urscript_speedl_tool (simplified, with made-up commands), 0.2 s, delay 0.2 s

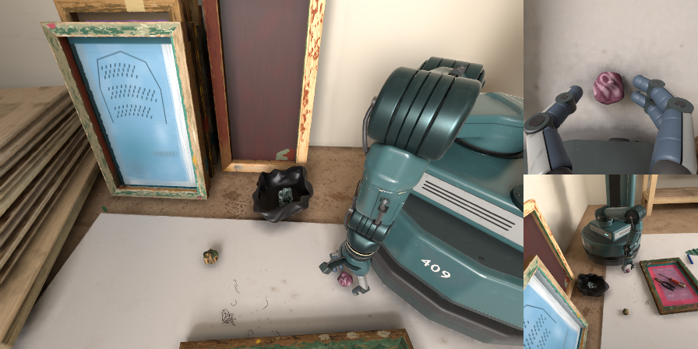R 200 591 279, 0 100 0, -42 0 91, 52, tips 0 -37 122, 10 29 123, -10 28 123. Camera 622, -1 66 75, 100 1 0

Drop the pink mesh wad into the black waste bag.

speedl(in_tool([0.000, 0.000, 0.000, 0.00, 0.00, 0.00]), a=5)
rq_move(200)
set_thumb([0.000, 0.044, 0.001])
set_index([0.000, 0.001, 0.000])
set_middle([0.000, 0.001, 0.000])
